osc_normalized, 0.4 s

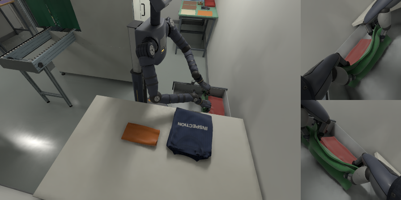R 583 -110 755, 20 9 -97, 90 38 22, 4, tips 23 32 126, 22 54 127, 4 48 125, -12 43 120, -28 49 109. L 553 59 754, 22 -6 -97, -94 26 -23, 4, tips 13 -33 125, 22 -52 126, 1 -52 126, -12 -47 121, -28 -49 109. Base. Camera 443 -1017 1767, -26 61 -75, 92 39 -1

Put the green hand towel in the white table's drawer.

[-0.100, -0.019, -0.087, 0.000, 0.000, 0.000, 1.00, 0.000, 0.000, 0.000, 0.000, 0.000, 0.000, 0.000, 0.000, 0.000, 0.000, 0.000, 0.000, 0.000, 0.000, 0.000, -0.101, -0.021, -0.083, 0.000, 0.000, 0.000, 1.00, 0.000, 0.000, 0.000, 0.000, 0.000, 0.000, 0.000, 0.000, 0.000, 0.000, 0.000, 0.000, 0.000, 0.000, 0.000, 0.000, 0.000, 0.000]
